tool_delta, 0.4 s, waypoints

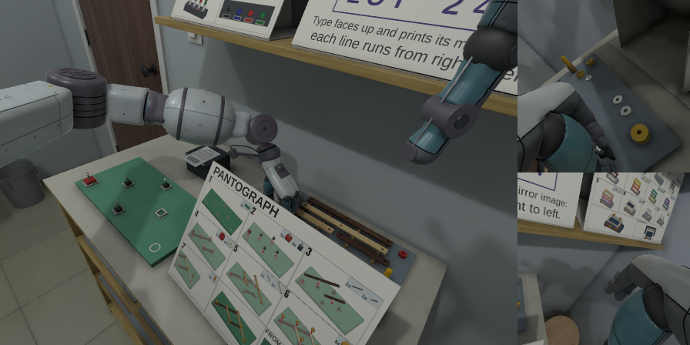R 192 87 173, 0 100 -1, 100 0 7, 119, tips 21 -14 152, 30 130 154, 6 130 155. L 88 579 609, 0 100 0, -69 0 73, 5, tips 21 -40 154, 24 -77 155, 9 -54 93. Base. Camera 609, 3 58 81, 100 -6 0

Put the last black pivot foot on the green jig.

R500500500t500500500m500500500 L500501501500500500495t501492498i501509498m500500497 B500500500
